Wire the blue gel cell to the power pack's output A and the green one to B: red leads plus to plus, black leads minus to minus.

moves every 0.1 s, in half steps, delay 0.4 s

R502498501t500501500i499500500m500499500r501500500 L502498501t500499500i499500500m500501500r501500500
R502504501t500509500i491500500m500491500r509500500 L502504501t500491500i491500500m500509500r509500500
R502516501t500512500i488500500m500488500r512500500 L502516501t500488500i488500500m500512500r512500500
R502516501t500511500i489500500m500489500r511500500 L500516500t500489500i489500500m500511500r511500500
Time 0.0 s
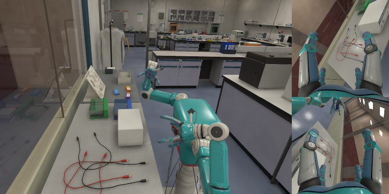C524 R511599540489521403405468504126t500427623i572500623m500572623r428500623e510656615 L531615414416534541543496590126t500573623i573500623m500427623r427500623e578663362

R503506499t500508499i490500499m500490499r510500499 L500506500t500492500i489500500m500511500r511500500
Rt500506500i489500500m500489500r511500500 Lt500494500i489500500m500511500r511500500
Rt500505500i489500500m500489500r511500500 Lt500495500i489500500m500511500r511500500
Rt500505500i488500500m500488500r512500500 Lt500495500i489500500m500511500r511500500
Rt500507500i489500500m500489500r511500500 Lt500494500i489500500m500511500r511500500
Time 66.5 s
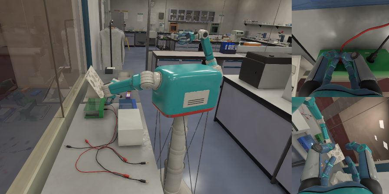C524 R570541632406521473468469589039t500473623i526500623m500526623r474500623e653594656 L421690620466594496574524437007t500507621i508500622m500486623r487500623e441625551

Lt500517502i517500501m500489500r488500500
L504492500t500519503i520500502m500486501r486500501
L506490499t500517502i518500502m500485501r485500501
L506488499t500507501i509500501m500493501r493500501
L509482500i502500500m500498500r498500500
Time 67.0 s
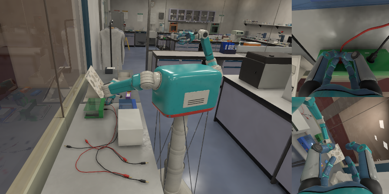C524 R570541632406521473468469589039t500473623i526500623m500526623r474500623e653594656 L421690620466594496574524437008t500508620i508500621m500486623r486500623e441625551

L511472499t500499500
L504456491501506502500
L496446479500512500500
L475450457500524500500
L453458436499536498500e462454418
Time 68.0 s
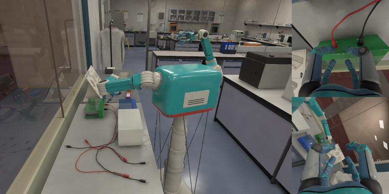C524 R570541632406521473468469589039t500473623i526500623m500526623r474500623e653594656 L418676612466594503561524425040t500527623i527500623m500473623r473500623e434616539

L449492428499542498500
L466494448499534498500
L482496471500524500500
L494496488500514500500
hold
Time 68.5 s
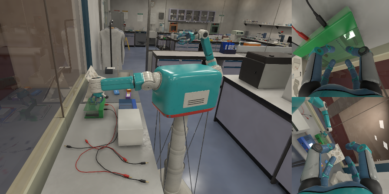C524 R570541632406521473468469589039t500473623i526500623m500526623r474500623e653594656 L401672590471594515526524406040t500527623i526500623m500473623r473500623e430603513

hold
B499500500
B492500503
B480500508
B467500514
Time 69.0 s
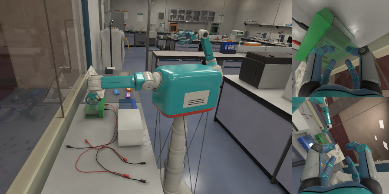C524 R570541632406521473468469589039t500473623i526500623m500526623r474500623e653594656 L396671582475595520508523403040t500527623i526500623m500473623r473500623e431597506

B455500518
B447500522
L500496496 B442500526
B441500528
L501498497 B444501527
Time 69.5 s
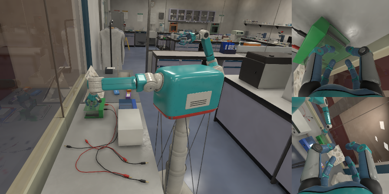C524 R571541625406521471466469589039t500473623i526500623m500526623r474500623e655594649 L398672572475595519510522403040t500527623i526500623m500473623r473500623e435597496

B450502526
B460502526
B473502524
B487502520
hold
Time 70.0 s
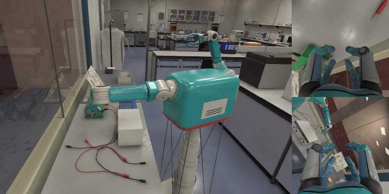C524 R579541599408521466461469586039t500473623i526500623m500526623r474500623e661594627 L409671536473595518515523404040t500527623i526500623m500473623r473500623e452597460

L498500507
hold
hold
L501496496
hold
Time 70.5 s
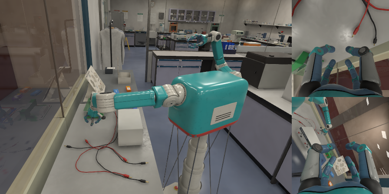C524 R582541585410521461456469584039t500473623i526500623m500526623r474500623e661594619 L415671513473595517520523405040t500527623i526500623m500473623r473500623e460597443

hold
hold
hold
L498500490500508500500 B500500500
L493506481500518500500
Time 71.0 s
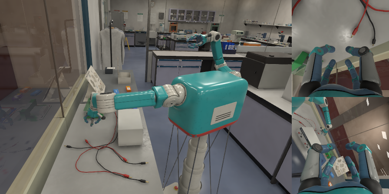C524 R581541585410521461456469584039t500473623i526500623m500526623r474500623e661594620 L415671513473595517521523405040t500527623i526500623m500473623r473500623e460597442

L486512460500528500500
L481520443499532498500
L480526439499532498500
L483530447500530500500
L491532463500520500500
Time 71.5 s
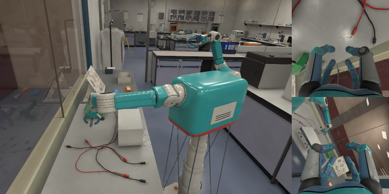C524 R581541585410521461456469584039t500473623i526500623m500526623r474500623e661594620 L415672511474595518514523404040t500527623i526500623m500473623r473500623e461597441

L495528481500508500500
L499516492
L501504497500502500500
hold
hold
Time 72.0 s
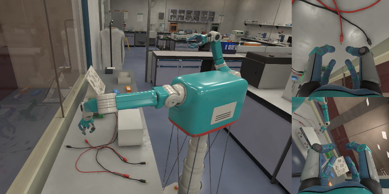C524 R581541585410521461456469584039t500473623i526500623m500526623r474500623e661594620 L410680498480595524489522403040t500527623i526500623m500473623r473500623e463596436

L511494496497508499500
L523490494492518496500
L543482482489530493500
L559476474487538492500
L562476467485540493500
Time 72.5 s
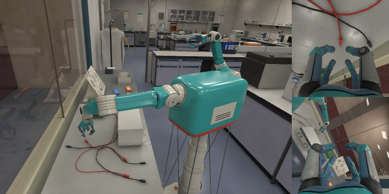C524 R581541585410521461456469584039t500473623i526500623m500526623r474500623e661594620 L410682497481595524487522403040t500527623i526500623m500473623r473500623e463598436

L556478467485538493500
L538484476490530495500
L520490484492522496500
L510494492
hold
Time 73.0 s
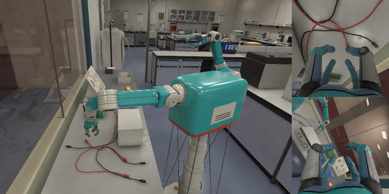C524 R581541585410521461456469584039t500473623i526500623m500526623r474500623e661594620 L422678491492598517461513409040t500527623i526500623m500473623r473500623e465589433

hold
L499498498
B499500501
B495500508
B487500522
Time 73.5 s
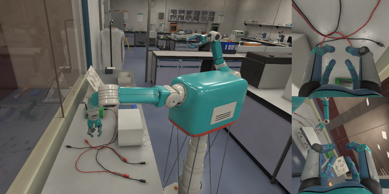C524 R581541585410521461456469584039t500473623i526500623m500526623r474500623e661594620 L428676488497599512447509416040t500527623i526500623m500473623r473500623e466584432

R504496492 B479499539
L505496490 B471499556
L503496491 B465500568
R499498498 B461501579
B459501588
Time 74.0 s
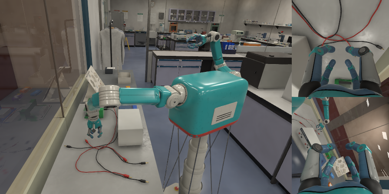C524 R581541584411521459454469583039t500473623i526500623m500526623r474500623e660594619 L430676483497599512449509415040t500527623i526500623m500473623r473500623e469584427

B460501591
L502496498 B464503589
B470504581
B476504572
L498500504 B485504558
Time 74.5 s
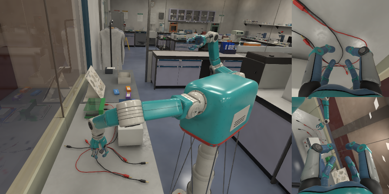C524 R578541564420521443440469573039t500473623i526500623m500526623r474500623e649594613 L448676437495599511465509407040t500527623i526500623m500473623r473500623e497584390

hold
L496500504
R494500506 L494500506
R506498504 L500496504
L506494498
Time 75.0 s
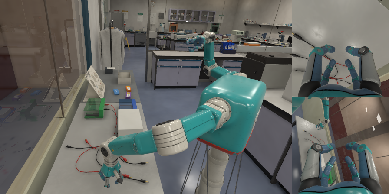C524 R575541545432521429427468561039t500473623i526500623m500526623r474500623e635594608 L471676396493599510484509402040t500527623i526500623m500473623r473500623e527584360

hold
hold
hold
hold
hold
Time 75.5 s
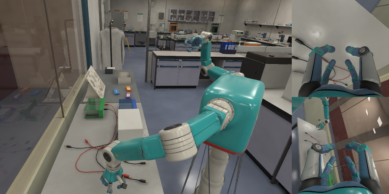C524 R573541544435520427425468558039t500473623i526500623m500526623r474500623e630594609 L474676392492599510487509401040t500527623i526500623m500473623r473500623e531584357

L496498502500488500500 B500500500
L489498507502474500500
L485498515502460502500
L482498523502448502500
L480498528502442502500
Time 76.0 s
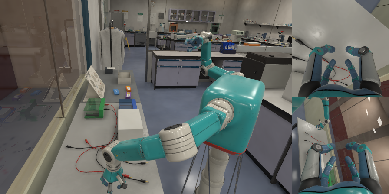C524 R573541544435521427425469558039t500473623i526500623m500526623r474500623e630594609 L473676392492599510487509401040t500527623i526500623m500473623r473500623e531584357

L477498534502438502500
L479498536500434504500
L481498537500434504500
L485498539500434504500
L485498539500434504500
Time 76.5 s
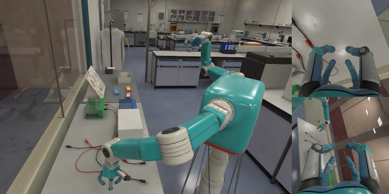C524 R573541544435521427425469558039t500473623i526500623m500526623r474500623e630594609 L469676397488599508526511404040t500527623i526500623m500473623r473500623e529589358

L487498539500436504500
L491498537500436504500
L495498538498434504500
L499498540498434502500
L501498542498434502500
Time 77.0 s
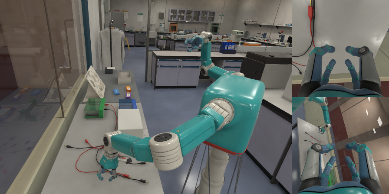C524 R573541544435521427425469558039t500473623i526500623m500526623r474500623e630594609 L463676407482598498577513437040t500527623i526500623m500473623r473500623e523598363

L503498542498434504500
L506500545496436504500
L510500545496436502500
L514498549496436502500
L518498552496434502500
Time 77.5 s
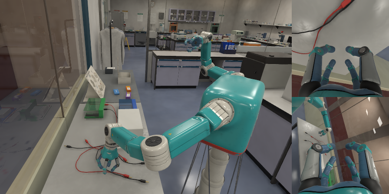C524 R573541545435521427425469558039t500473623i526500623m500526623r474500623e630594609 L462676418484598486599515493040t500527623i526500623m500473623r473500623e516608372

L520500554496434502500e479522559
L521500558496436502500
L523500560498436500500
L523500564498436500500e487516559
L525502568496434498500e485506565
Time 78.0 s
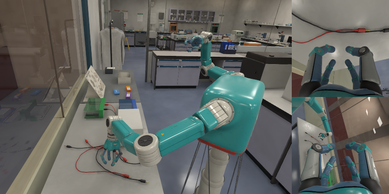C524 R572541545435521427425469558039t500473623i526500623m500526623r474500623e630594609 L465677431494597475585518550040t500527623i526500623m500473623r473500623e510617386

L524502570496436498500e487502563
L523504566496440498500e491502557
L519506558498448500500e496508548
L514512547498464500500e501512540
L509516533500482500500
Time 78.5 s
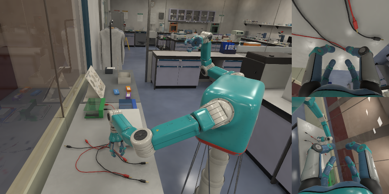C524 R572541544435521427425469558039t500473623i526500623m500526623r474500623e630594609 L471678448511596474540520589040t500527623i526500623m500473623r473500623e506621403

L505510516500492500500
L502502504
hold
hold
L500514498500502500500
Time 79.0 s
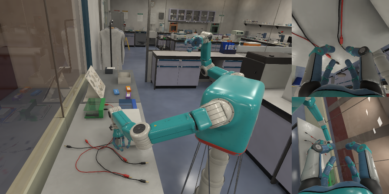C524 R572541545435521427425469558039t500473623i526500623m500526623r474500623e630594609 L476681463522595478502522598040t500527623i526500623m500473623r473500623e505623415

L500532498500504500500
L504550498
L504560498502502500500
L502556496
L502542498
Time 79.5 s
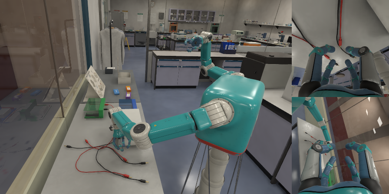C524 R573541545435521427425469558039t500473623i526500623m500526623r474500623e630594609 L475683464522595478501522598040t500527623i526500623m500473623r473500623e505624417

L500528498
L502516500500502502500
L502506500
L502500500500500500500
hold
